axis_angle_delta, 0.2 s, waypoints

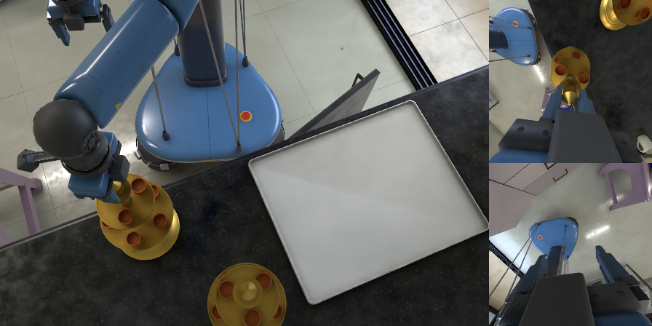R 240 -220 195, 0 0 -100, 0 -100 0, 94. L 639 -128 309, 0 0 -100, 98 -19 0, 33. Base. Camera 910 74 1062, -37 3 -93, 8 100 0

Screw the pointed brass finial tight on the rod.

right position: 0.0 0.0 0.0
left position: 0.0 0.0 0.0; rotation: 0.00 0.00 1.00 27.4
base: 0.0 0.0 0.0
